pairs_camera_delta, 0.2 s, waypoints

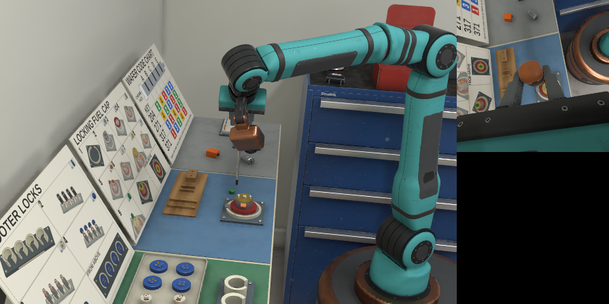R 33 -79 1569, -1 48 88, 100 9 -4, 33. Camera 1627, 5 -91 -41

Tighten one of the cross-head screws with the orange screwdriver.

position x=+4 y=+16 z=-23 rotation rx=+4.9 ry=-4.5 rz=-2.5 grip=-33
